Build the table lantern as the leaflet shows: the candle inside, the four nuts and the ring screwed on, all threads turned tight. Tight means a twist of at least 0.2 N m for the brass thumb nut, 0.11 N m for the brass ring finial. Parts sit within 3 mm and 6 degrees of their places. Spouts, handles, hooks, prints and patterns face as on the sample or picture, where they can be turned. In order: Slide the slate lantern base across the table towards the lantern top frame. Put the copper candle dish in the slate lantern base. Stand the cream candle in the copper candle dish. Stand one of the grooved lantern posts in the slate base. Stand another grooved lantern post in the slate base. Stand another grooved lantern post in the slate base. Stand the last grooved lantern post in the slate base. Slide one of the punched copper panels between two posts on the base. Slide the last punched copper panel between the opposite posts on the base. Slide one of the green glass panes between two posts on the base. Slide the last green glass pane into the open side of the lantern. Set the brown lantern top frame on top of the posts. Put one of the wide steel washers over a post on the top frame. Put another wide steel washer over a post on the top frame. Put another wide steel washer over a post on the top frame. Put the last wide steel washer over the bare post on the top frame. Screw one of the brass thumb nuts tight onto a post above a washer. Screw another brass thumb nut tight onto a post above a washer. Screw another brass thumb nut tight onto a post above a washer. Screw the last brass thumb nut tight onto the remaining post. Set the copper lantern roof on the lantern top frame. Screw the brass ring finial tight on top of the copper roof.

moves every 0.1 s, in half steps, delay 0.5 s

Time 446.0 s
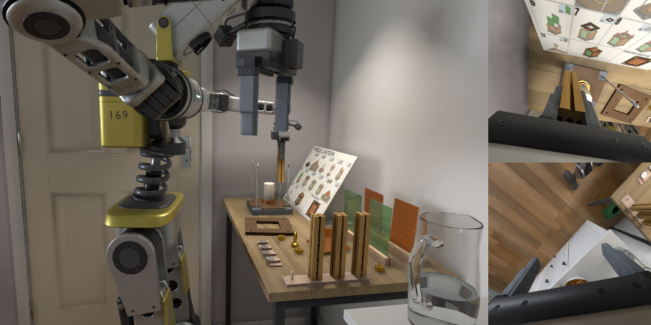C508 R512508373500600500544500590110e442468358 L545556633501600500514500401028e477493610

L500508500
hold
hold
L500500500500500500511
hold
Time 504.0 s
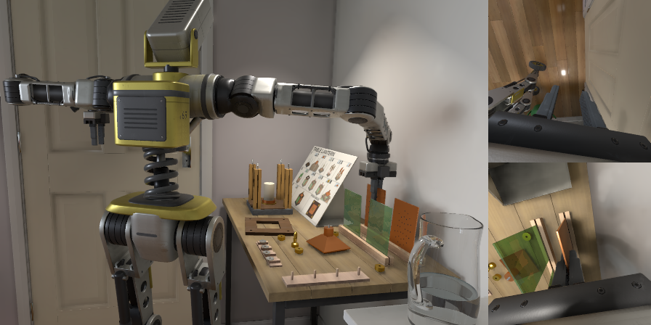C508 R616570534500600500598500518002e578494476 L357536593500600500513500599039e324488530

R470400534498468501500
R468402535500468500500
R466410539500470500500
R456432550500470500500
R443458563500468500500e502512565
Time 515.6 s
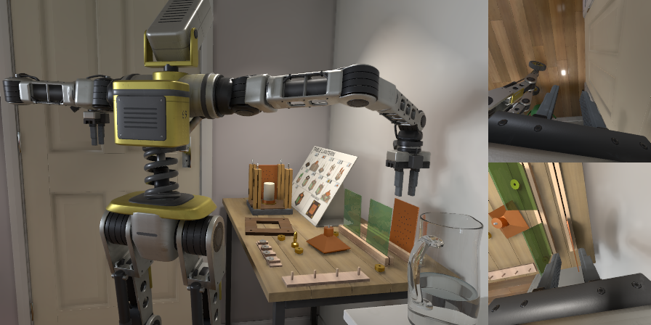C508 R623560498500600500598500519032e570485453 L357536593500600500513500599039e324488529

R500550500
R501538502
R500526500
R500512500
hold
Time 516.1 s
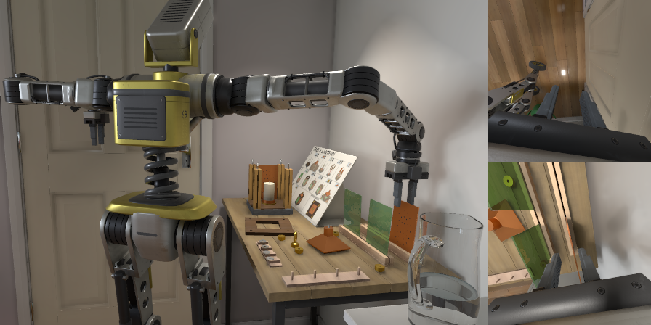C508 R623571498500600500598500518032e571486456 L357536593500600500513500599039e324488529

R500500500
R500500500500500500468
hold
hold
hold
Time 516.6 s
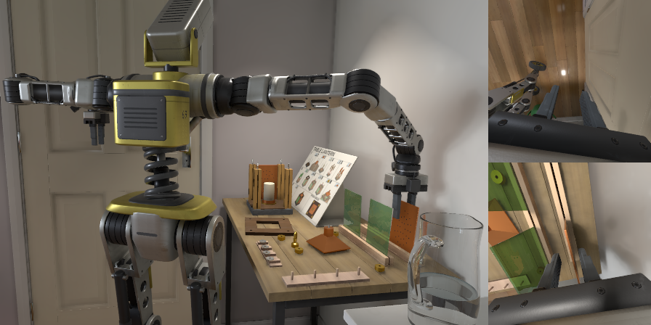C508 R623577498500600500598500518032e573487459 L357536593500600500513500599039e324488530

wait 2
R500488500
R500476500
R500462500e491498482
R499446503500498500500e487498477
R492428510500494500500
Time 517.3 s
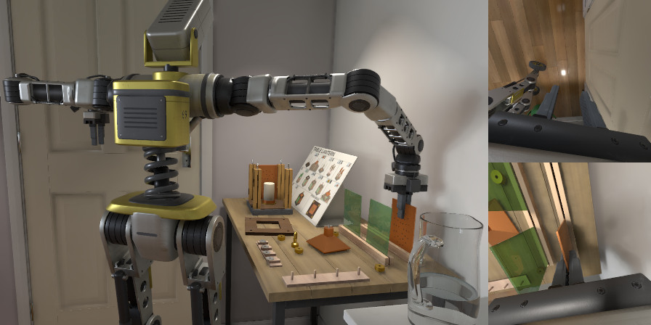C508 R623577498500600500598500518002e573487459 L357536593500600500513500599039e324488530

R483414518500488500500
R470412534500480500500
R457414547500472500500
R454418554498468501500
R452420555498468501500e505506508
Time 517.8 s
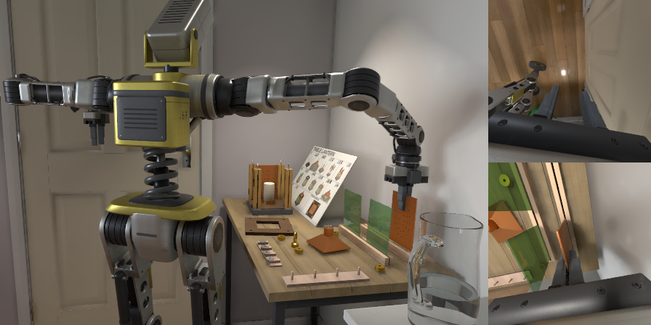C508 R623569498500600500598500519002e571486455 L357536593500600500513500599039e324488530

R447428561501466502500
R441438567501466502500
R435458573500468500500
R433476580500468500500
R429486582501468502500
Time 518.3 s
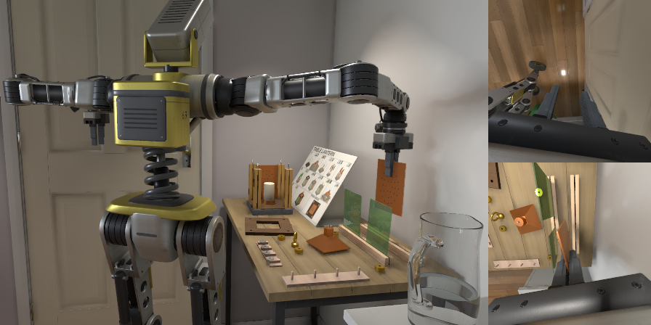C508 R614545508500600500592500539002e569483452 L357536593500600500513500599039e324488530

R428488583501468502500
R427486581500468500500
R429486582500468500500
R429486582501468502500
R427486581501468502500
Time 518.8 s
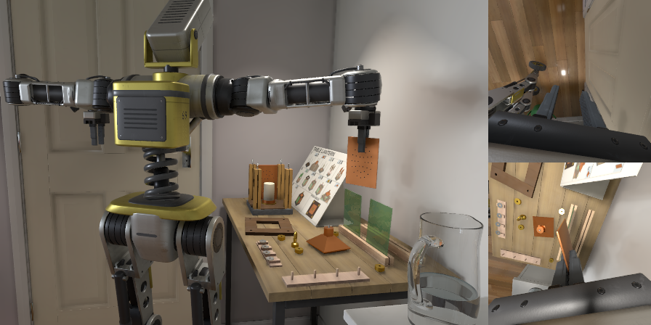C508 R597531527500600499575500566002e573486460 L357536593500600500513500599039e324488530

R427486581500468500500e506508594
R429488582500468500500
R429486582503468501500
R428488580501468502500e485498594
R428486580500468500500e476478592
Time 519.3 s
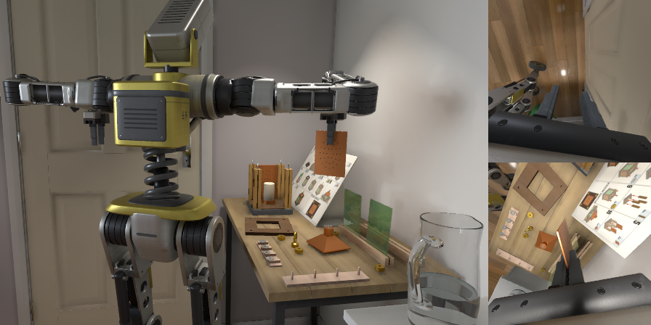C508 R577527550500600499551501586002e579491480 L357536593500600500513500599039e324488530

R429486582500466500500e471470591
R429486582503468501500e465466582
R432488578503470501500e460472581
R440488565500474500500e458480571
R455494551500480500500e465474549
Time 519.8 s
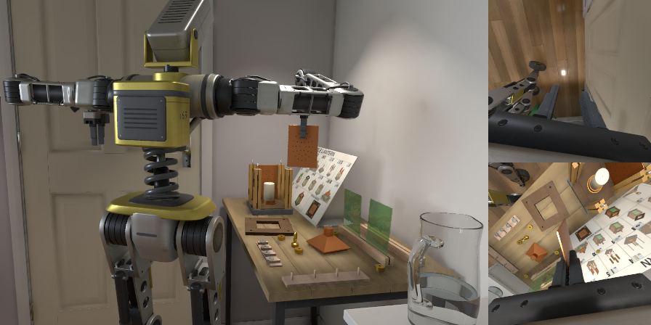C508 R554523575499600499519501598002e576490513 L357536593500600500513500599039e324488530

R475512531503488501500e482486524
R489526512503494501500
R497532502500498500500
R500528500
R500516500
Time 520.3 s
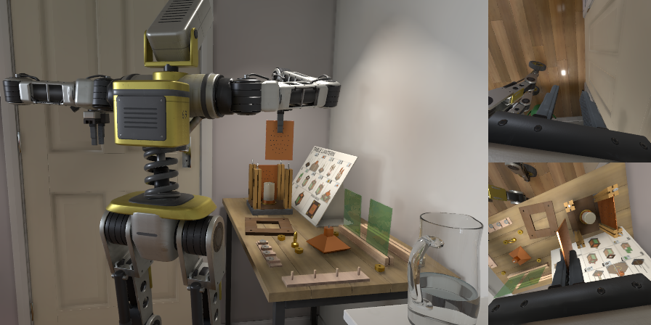C508 R537520594500600499493501600002e567484531 L357536593500600500513500599039e324488530

hold
hold
hold
hold
R500506500
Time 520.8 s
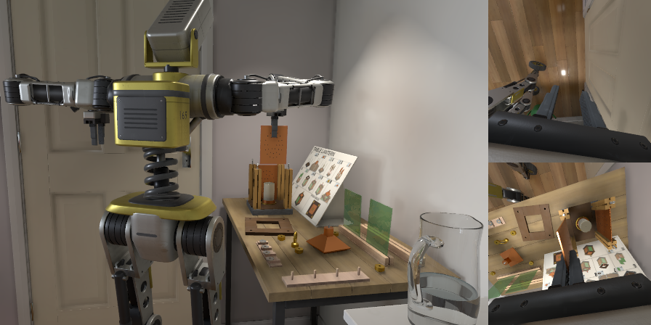C508 R533527598500600500487500599002e564485534 L357536593500600500513500599039e324488530

R502514499
R502518499
R500516500
R500514500
R500510500
R500506500
hold
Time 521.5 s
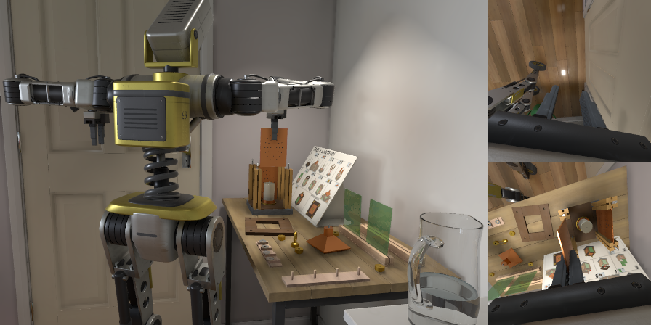C508 R534529598500600500487500599002e565486534 L357536593500600500513500599039e324488530

hold
hold
R500508500
R500520500
R500540500
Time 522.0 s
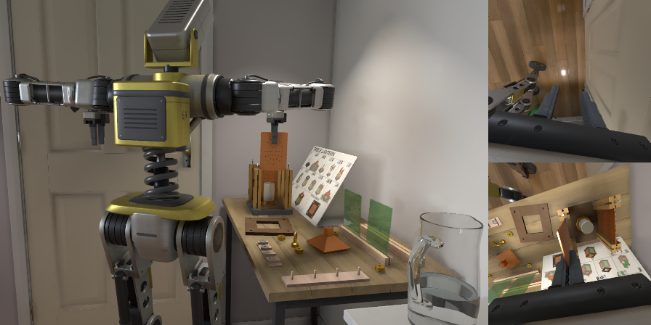C508 R534532598500600500487500599002e565487533 L357536593500600500513500599039e324488530

R500556500
R500564500
R500566500
R500568500
R500568500
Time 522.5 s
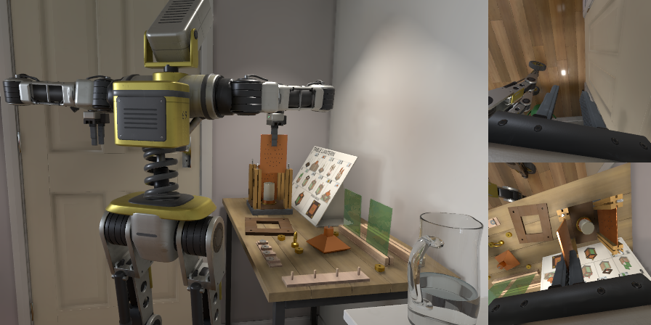C508 R534537598500600500487500599002e565489533 L357536593500600500513500599039e324488530

R500566500
R500562500
R499554498
R502542499
R500526500
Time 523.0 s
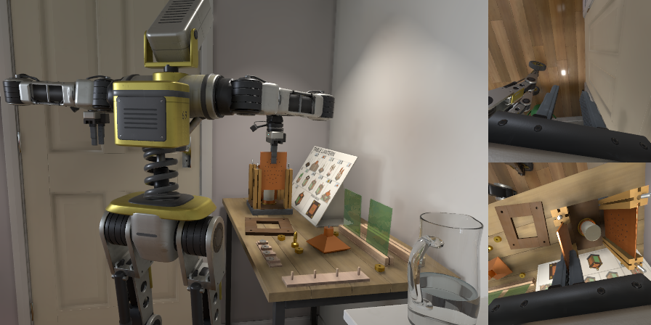C508 R534556598500600500487500599002e565497533 L357536593500600500513500599039e324488530

R500516500
hold
hold
R500502500500500500514
hold
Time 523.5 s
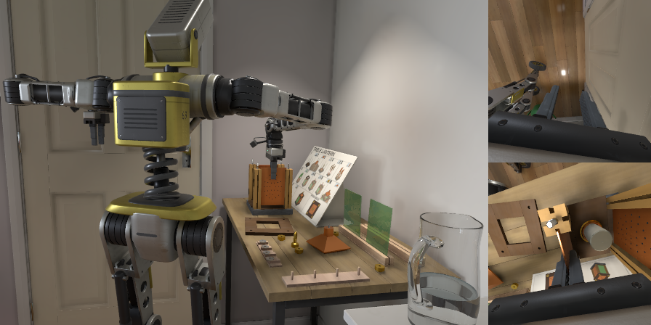C508 R534570598500600500487500599002e564503533 L357536593500600500513500599039e324488530

hold
hold
hold
hold
hold
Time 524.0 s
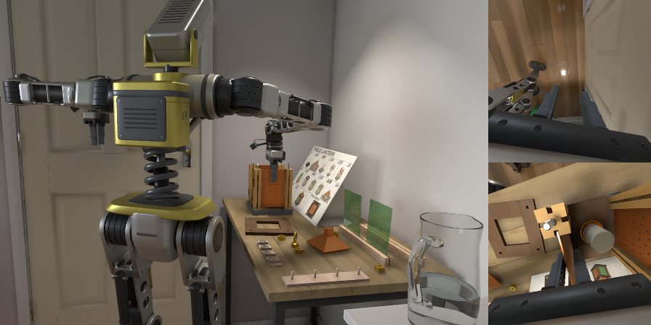C508 R534571598500600500487500599016e564504533 L357536593500600500513500599039e324488530

R500488500
R500472500
R500448500
R502432499
R510434489500506500500
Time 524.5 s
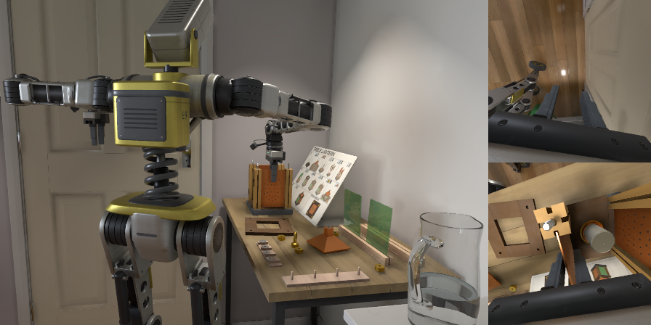C508 R534571598500600500487500599016e564504533 L357536593500600500513500599039e324488530

R519448478500514500503
R534470464498524501500
R547488451498532501500e532488446
R552498444500536500500e534488435
R551502443500538500500
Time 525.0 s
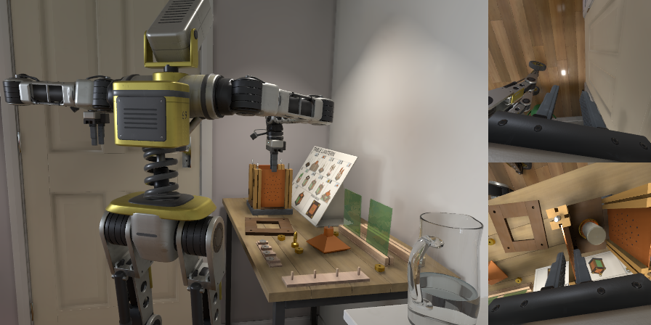C508 R534559598500600500487500599016e565499533 L357536593500600500513500599039e324488530

R551506443500538500500
R552508444500536500503
R552508444500536500500
R551506443498536501500
R551506443497536499500
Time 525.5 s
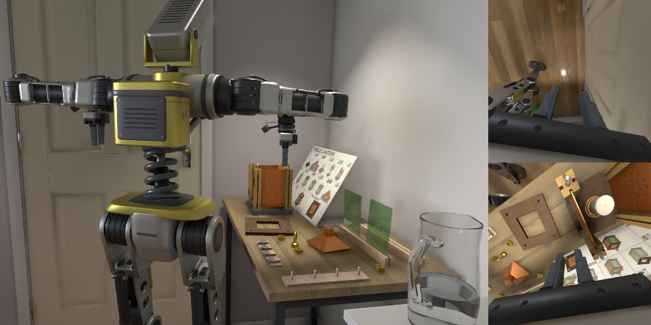C508 R546553585500600500515500599019e573495520 L357536593500600500513500599039e324488530

R552508444499536498503
R552508444500536500500
R551508443500536500500
R551508443500536500500
R552508444500536500503
